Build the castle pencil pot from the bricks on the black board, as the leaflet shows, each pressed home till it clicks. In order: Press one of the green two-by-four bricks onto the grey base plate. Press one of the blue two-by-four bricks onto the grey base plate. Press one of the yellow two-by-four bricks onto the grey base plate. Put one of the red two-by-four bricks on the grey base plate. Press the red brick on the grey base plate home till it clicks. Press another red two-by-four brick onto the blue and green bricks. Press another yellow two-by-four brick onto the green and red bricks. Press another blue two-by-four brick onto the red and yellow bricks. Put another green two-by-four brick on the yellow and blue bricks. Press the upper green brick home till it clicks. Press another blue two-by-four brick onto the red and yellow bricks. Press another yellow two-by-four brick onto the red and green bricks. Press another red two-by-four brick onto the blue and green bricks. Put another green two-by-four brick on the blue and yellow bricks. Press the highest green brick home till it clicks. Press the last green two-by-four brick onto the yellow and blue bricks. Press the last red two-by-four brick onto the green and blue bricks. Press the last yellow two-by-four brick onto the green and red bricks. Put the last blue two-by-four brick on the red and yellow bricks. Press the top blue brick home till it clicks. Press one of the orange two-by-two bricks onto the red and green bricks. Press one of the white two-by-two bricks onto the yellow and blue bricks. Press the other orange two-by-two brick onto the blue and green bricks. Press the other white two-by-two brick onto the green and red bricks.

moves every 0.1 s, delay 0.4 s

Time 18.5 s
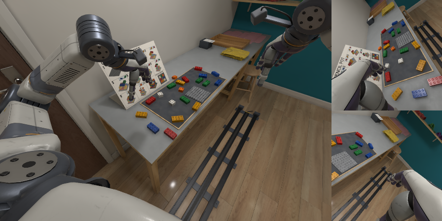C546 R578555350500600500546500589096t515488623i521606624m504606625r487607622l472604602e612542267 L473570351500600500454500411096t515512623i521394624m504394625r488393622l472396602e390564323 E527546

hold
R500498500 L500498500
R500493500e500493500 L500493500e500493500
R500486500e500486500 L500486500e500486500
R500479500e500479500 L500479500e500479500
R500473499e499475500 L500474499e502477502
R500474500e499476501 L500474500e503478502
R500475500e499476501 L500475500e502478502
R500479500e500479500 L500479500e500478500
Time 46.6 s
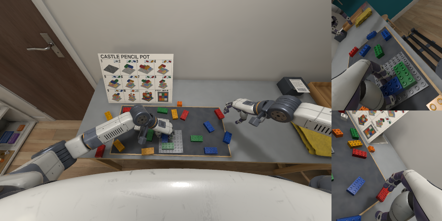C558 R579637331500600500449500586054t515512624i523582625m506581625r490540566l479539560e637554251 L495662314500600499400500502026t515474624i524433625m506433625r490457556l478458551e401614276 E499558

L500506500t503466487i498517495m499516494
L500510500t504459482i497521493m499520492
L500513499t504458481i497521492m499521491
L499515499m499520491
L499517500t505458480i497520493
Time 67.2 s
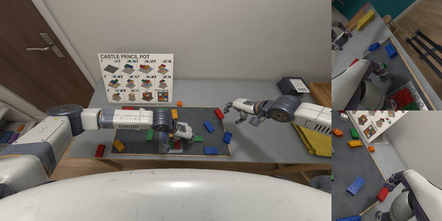C558 R579637330500600500449500586054t515512624i523582625m506581625r490540566l479539560e637554251 L517655307500600501400500497050t515486625i524421626m507420626r490460566l479461559e411595304 E499558

R500508519500468500500 L445485518499484500500
R500510519500468501500 L444488518500484500500e457475472
R499512519500468501500 L443489518500484501500
R500514519501468500500 L442489517500484501500
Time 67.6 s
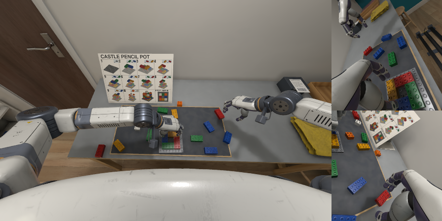C558 R579636334500600500431501573054t515512624i523582625m506581625r490540566l479539560e636555254 L500646313500600500403500477054t515488625i524419626m507418625r490460566l479461559e395590297 E499558

R500517519501468500500e481521538 L444490517499484500500
R501520519500468500500 L443491518500483500500
R500522518500468500500 L443493518500483500500
R500525516500470499500 L442494518500483501500
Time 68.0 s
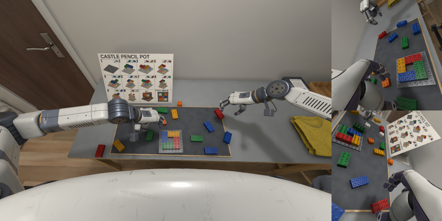C558 R579640341500600499408500539054t515512624i523582625m506581625r490540566l479539560e633563264 L478641319500600501410500456054t515488625i524419626m507418625r490460566l479461559e377581286 E499558

R500526513500474499500 L443495518500483500500
R500524509500481499500 L446497517500483500500
R500521505500488500500 L452499515500484500500
R500513502 L463502511500487501500
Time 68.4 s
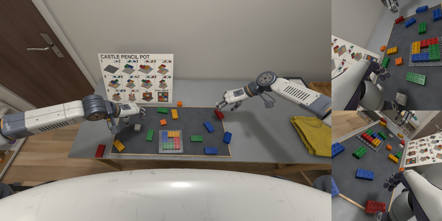C558 R579647348499600500400499497054t515512624i523582625m506581625r490540566l479539560e624572279 L456637326500600500422500438054t515488625i524419626m507418625r490460566l479461559e366572273 E499558

L476504507500490501500
L488504503
L496502502500498500500
L499500501
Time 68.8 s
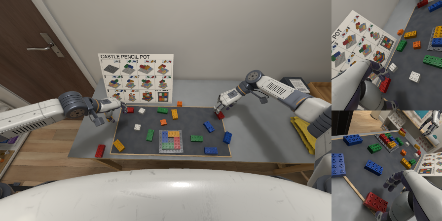C558 R579656352500600500405499470054t515512624i523582625m506581625r490540566l479539560e615579289 L436636332500600500437500422054t515488625i524419626m507418625r490460566l479461559e360565262 E499558

hold
hold
R500507500501500499500t500505500i500495500m500495500
R500514501
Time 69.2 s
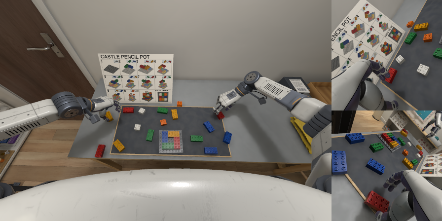C558 R579657352500600500405500469054t515512624i523582625m506581625r490540566l479539560e614580290 L429637334500600500445500417054t515488625i524419626m507418625r490460566l479461559e359564260 E499558

R500518500t500505500i500495500m500495500
R500516501t500504500i500495500m500495500
R500511500t500504500m500495500
R500506500i500496500m500495500
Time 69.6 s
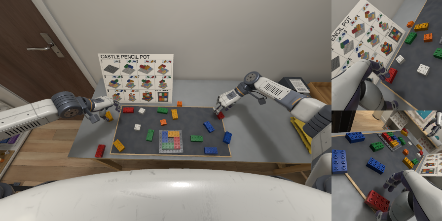C558 R579659352500600500405501469049t515515624i523579625m506578625r490540566l479539560e614580290 L429637335500600500445500417054t515488625i524419626m507418625r490460566l479461559e359564260 E499558

R500503500t500504500i500496500m500495500
R500502500t500504500i500496500m500495500
Rt500504500i500496500m500495500
Rt500504500i500496500m500495500
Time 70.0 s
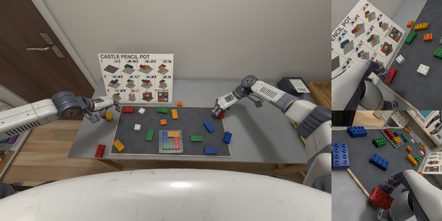C558 R579664352501600500405501469038t515520624i523573625m506572625r490540566l479539560e612583291 L429637335500600500445500417054t515488625i524419626m507418625r490460566l479461559e359564260 E499558

Rt500499500i500496500m500501500
R500499500t500501500i500501500m500499500
R499494499t500510498i500497499m500495498r500500499l500500499
R495487497500501500500t501519495i499493498m499490496r500500497l500500497
R483482491500502500500t502524493i499489497m499488495l501500497e513489492
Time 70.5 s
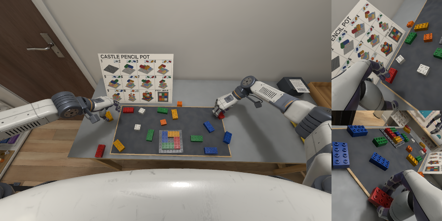C558 R579665352501600501405501469030t515523624i524568625m507567626r490540566l479539560e612583291 L429637335500600500445500417054t515488625i524419626m507418625r490460566l479461559e359564260 E499558

R469482483500504500500t502522494r500500497e516487488
R457485476500505501500i499489497r500500497l501501498
R452487473500505501500l500500498
R449490472499505501500r500500497l500500498
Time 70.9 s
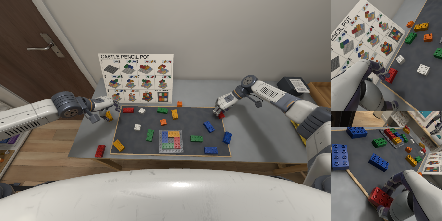C558 R579663352501600501405501469027t515525624i524567625m506566625r490540565l478539558e613582290 L429637334500600500445500417054t515488625i524419626m507418625r490460566l479461559e359564260 E499558

R448491472499505500500l500500498
R448493471500505500500r500501497l500501498
R448494471500505501500e499501501
R448495471500505501500l500501498
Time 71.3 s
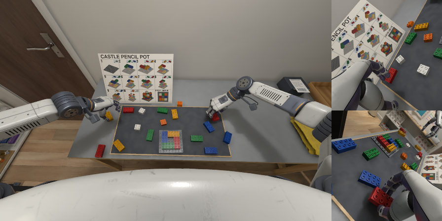C558 R564657344501600501403501475027t516525624i524567625m506566625r490540561l479540555e618578286 L429637335500600500445500417054t515488625i524419626m507418625r490460566l479461559e359564260 E499558

R448495472500505501500t501522493r499501498
R448496472500505500500 L500500500
R448497471500505500500
R447498471500506500500r500502499l500501499
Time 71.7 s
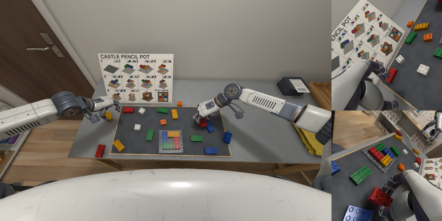C558 R544654333501600500402501481026t516525624i524567625m506566625r490541558l479540553e619579284 L429637335500600500445500417054t515488625i524419626m507418625r490460566l479461559e359564260 E499558

R448499471500506501500
R448500471499506501500e475518515
R449501472500505501500
R456504477500505500500
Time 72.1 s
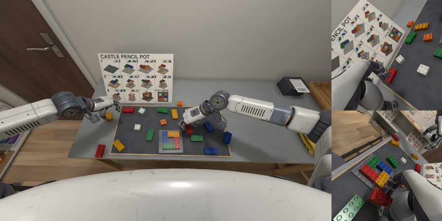C558 R524652322501600500401501488026t516525624i524567625m506566625r490542556l478541551e615582288 L429637335500600500445500417054t515488625i524419626m507418625r490460566l479461559e359564260 E499558

R467507482500504500500
R482509490
R493508496
hold
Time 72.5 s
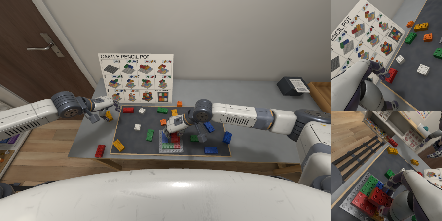C558 R504652311500600500400500495026t515525624i524567625m506566625r490543555l478542551e606589293 L429637335500600500445500417054t515488625i524419626m507418625r490460566l479461559e359564260 E499558

R500502500
hold
hold
hold
